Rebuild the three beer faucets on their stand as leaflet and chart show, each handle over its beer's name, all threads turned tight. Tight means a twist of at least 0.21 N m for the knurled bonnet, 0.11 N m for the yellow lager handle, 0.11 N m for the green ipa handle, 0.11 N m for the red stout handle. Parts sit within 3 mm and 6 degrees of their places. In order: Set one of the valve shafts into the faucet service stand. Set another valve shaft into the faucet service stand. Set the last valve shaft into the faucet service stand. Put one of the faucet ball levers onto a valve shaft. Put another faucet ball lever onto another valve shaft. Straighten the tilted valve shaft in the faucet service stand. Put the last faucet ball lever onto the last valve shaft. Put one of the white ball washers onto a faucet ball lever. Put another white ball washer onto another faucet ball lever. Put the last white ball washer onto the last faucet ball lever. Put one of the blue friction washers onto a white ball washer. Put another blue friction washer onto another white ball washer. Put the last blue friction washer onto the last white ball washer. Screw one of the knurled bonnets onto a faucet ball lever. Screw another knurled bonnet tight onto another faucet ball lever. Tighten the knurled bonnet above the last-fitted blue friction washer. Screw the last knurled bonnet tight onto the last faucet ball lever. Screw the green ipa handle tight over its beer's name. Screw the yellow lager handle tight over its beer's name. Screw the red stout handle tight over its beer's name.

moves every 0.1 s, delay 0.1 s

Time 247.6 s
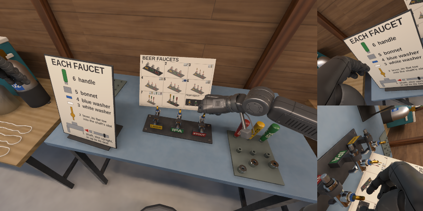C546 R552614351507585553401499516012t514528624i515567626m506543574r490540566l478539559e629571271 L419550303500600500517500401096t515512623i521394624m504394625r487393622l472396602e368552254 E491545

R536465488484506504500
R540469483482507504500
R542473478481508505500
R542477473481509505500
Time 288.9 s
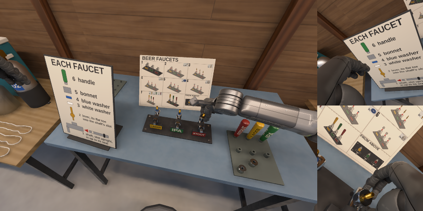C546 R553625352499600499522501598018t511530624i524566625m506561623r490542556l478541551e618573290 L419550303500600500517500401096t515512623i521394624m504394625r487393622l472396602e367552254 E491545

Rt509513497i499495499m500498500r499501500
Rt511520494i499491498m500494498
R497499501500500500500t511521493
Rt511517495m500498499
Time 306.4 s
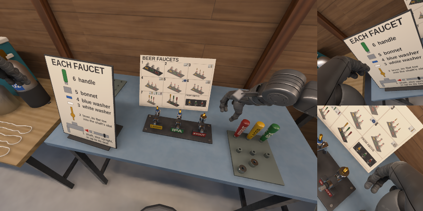C546 R569605338499600493480506598038t515520624i524573625m507574625r490541566l479539560e633556264 L419551303500600500517500401096t515512623i521394624m504394625r487393622l472396602e368552254 E491545

R521508481500480501500
R521509481500480501500e503488470
R521511481501480501500e501490473
R521512480501480502500
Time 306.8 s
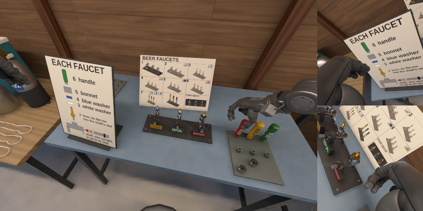C546 R578609331499600493454506588038t515520624i524573625m507574625r490541566l479539560e635549250 L419551303500600500517500401096t515512623i521394624m504394625r487393622l472396602e367552254 E491545

R522515479501480501500
R522516479502480501500
R523519479502480500500
R524521479502480500500
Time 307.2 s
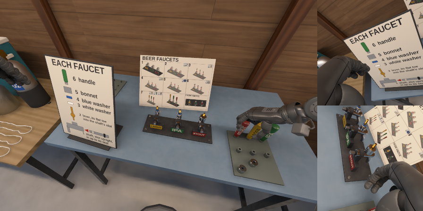C546 R586614323499600495432503573038t515520624i524573625m507574625r490541566l479539560e635545241 L419551303500600500517500401096t515512623i521394624m504394625r487393622l472396602e367552254 E491545

R524524479502479500500
R524528479502479500500
R523533480502480499500
R522539482502481499500
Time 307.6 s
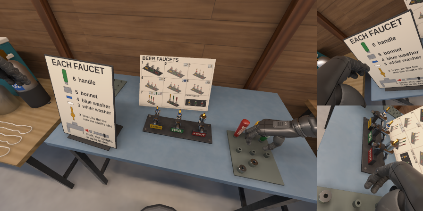C546 R596624315499600498414501552038t515520624i524573625m507574625r490541566l479539560e635546237 L419551303500600500517500401096t515512623i521394624m504394625r487393622l472396602e367552254 E491545

R515539487501484499500
R509534493501488500500
R503520498
R501507500
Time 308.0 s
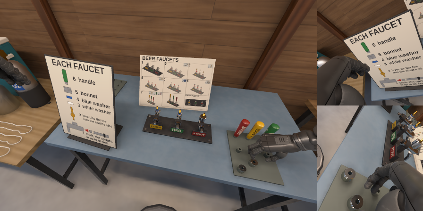C546 R603639309500600500405500532038t515520624i524573625m507574625r490541566l479539560e635549241 L419551303500600500517500401096t515512623i521394624m504394625r487393622l472396602e367552254 E491545

R499500500500500499500
hold
hold
R496503500
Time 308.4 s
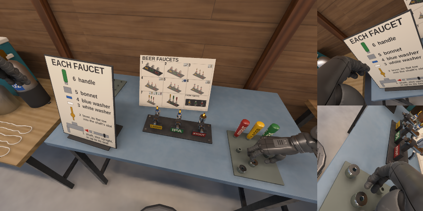C546 R603641309500600500405500531038t515520624i524573625m507574625r490541566l479539560e636549242 L419551303500600500517500401096t515512623i521394624m504394625r487393622l472396602e367552254 E491545

R495508500
R495512500
R498512500
R499512500
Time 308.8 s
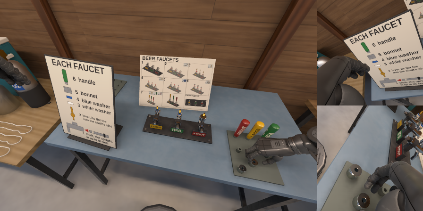C546 R602644309501600500405501531038t515520624i524573625m507574625r490541566l479539560e636550244 L419551303500600500517500401096t515512623i521394624m504394625r487393622l472396602e367552254 E491545

R499510500
R499506501
hold
hold
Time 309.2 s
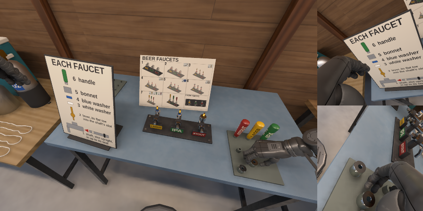C546 R602648309500600500405501531038t515520624i524573625m507574625r490541566l479539560e636551246 L419551303500600500517500401096t515512623i521394624m504394625r487393622l472396602e367552254 E491545

Rt500502500i500498500m500498500
Rt500507500i500492500m500492500
Rt500511500i500489500m500489500
Rt500502500i500498500m500499500
Rt500502499i499501499m499501499r500500499l500500499
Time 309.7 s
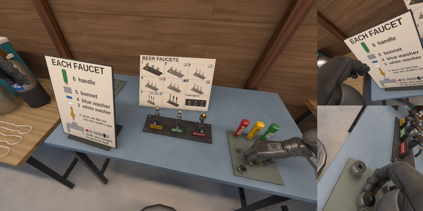C546 R602648309501600500405501531025t515527624i524566625m507567625r490541566l479539560e636551246 L419551303500600500517500401096t515512623i521394624m504394625r487393622l472396602e367552254 E491545

Rt501508498i499499499m499498498r500500497l500500498
Rt501516496i499493498m499492498l501500497
Rm500492498r500500497
Ri499493499r500500497l501500497
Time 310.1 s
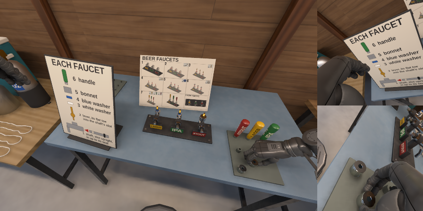C546 R602648309501600500405501531022t515529623i523566625m506567624r490540564l479539558e636551246 L419551303500600500517500401096t515512623i521394624m504394625r487393622l472396602e367552254 E491545

Ri499492499m500492498r500500497
Rr500500497l500500498
Rt501514496r500500497l500500498
hold
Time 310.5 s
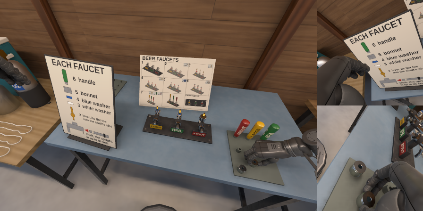C546 R602648309500600500405500531021t515529624i523565625m506566625r490540561l479539555e636551246 L419551303500600500517500401096t515512623i521394624m504394625r487393622l472396602e367552254 E491545

Rr500501497l500501498
hold
R499500501
hold
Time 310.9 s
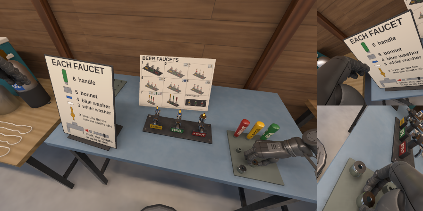C546 R602648309500600500405500531021t515529624i523565625m506566625r490541557l479540552e636551246 L419551303500600500517500401096t515512623i521394624m504394625r487393622l472396602e367552254 E491545

Rr499501499l500501499
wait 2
R499490500500499500500r500502499l500501500
R496480501
R486469506500496500500
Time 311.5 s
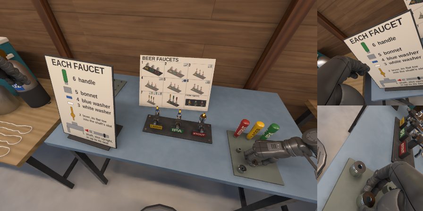C546 R602647309500600500405500530021t515529624i523565625m506566625r490542556l478541551e636551246 L419551303500600500517500401096t515512623i521394624m504394625r487393622l472396602e367552254 E491545

R474465511499494500500
R462465517498492500500
R454469520498491500500
R450473522498490500500
